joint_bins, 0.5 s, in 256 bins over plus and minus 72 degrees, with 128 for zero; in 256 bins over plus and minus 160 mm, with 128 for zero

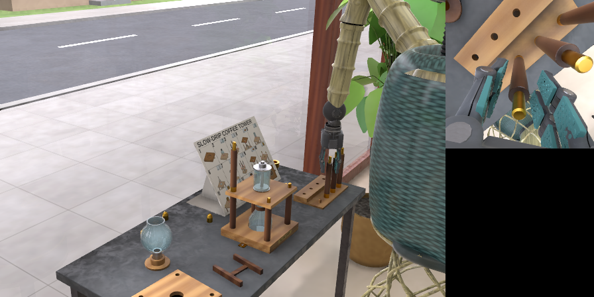R joints 137 28 -19 128 -67 -7 97, 477 -468 143, -1 0 -100, -90 -44 1, 42. Torso joints 715. Base. Camera -118 1305 919, 49 -79 -36, -85 -53 1

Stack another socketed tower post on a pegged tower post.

127 127 128 128 130 129 126 5 128 128 128 128
